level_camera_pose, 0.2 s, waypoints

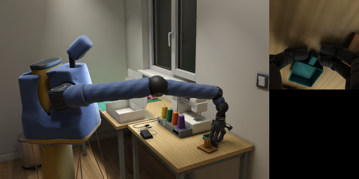R 509 849 1653, -5 99 13, -74 5 -67, 24, tips 0 -24 159, 15 23 160, -15 23 160. Camera 858, -1 27 96, 100 4 0
R627712663495599513426505433024t500500500i500500500m500500500

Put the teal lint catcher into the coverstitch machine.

R627712663495599513426505433015t500505500i500496500m500495500
